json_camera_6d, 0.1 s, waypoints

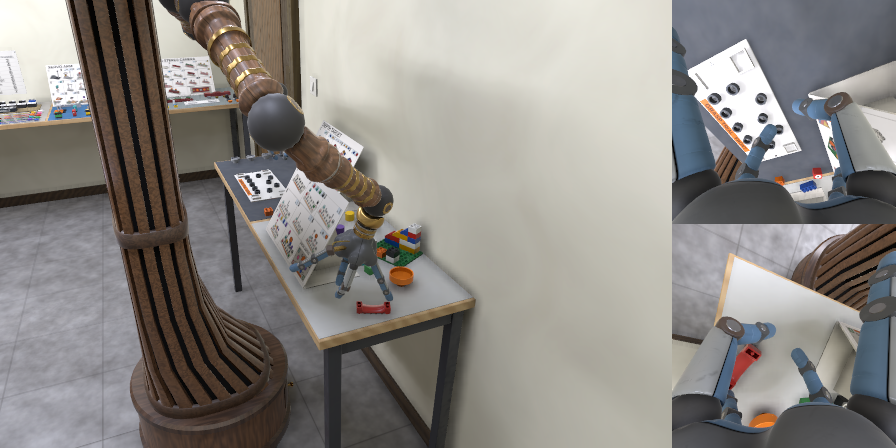R 10 175 1397, -34 83 43, 2 -45 89, 40, tips 0 -30 179, 140 0 163, 0 30 179, -145 0 159. L -250 -316 2268, 0 89 45, 71 -32 63, 40, tips 0 30 179, 146 0 157, 0 -30 178, -146 0 157. Base. Camera 864, 0 -89 -45
{"right": {"position": [0.010, 0.175, 1.397], "rotation": [-0.940, -0.313, -0.136, 0.022, -0.453, 0.891], "gripper": 0.040, "thumb": [0.000, -0.030, 0.179], "index": [0.140, 0.000, 0.163], "middle": [0.000, 0.030, 0.179], "ring": [-0.145, 0.000, 0.159]}, "left": {"position": [-0.250, -0.316, 2.268], "rotation": [-0.707, -0.323, 0.630, 0.708, -0.318, 0.631], "gripper": 0.040, "thumb": [0.000, 0.030, 0.179], "index": [0.146, 0.000, 0.157], "middle": [0.000, -0.030, 0.178], "ring": [-0.146, 0.000, 0.157]}, "base": [0.000, 0.000, 0.000]}

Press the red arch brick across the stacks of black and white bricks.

{"right": {"position": [0.010, 0.180, 1.399], "rotation": [-0.943, -0.304, -0.135, 0.017, -0.451, 0.893], "gripper": 0.040, "thumb": [0.000, -0.029, 0.179], "index": [0.146, 0.000, 0.157], "middle": [0.000, 0.029, 0.178], "ring": [-0.146, 0.000, 0.158]}, "left": {"position": [-0.250, -0.316, 2.268], "rotation": [-0.713, -0.313, 0.627, 0.701, -0.321, 0.637], "gripper": 0.040, "thumb": [0.000, 0.030, 0.178], "index": [0.145, 0.000, 0.158], "middle": [0.000, -0.030, 0.178], "ring": [-0.146, 0.000, 0.158]}, "base": [0.000, 0.000, 0.000]}
